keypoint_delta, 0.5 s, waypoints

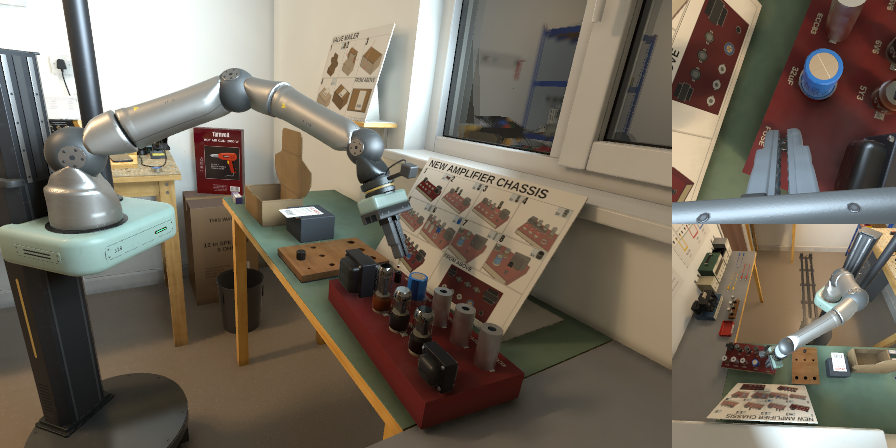R 147 293 696, 37 87 -34, -68 0 -74, 5. Base. Camera 411, 2 33 94, 100 -6 0

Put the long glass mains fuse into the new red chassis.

R498504500506499503500499497 B500500500
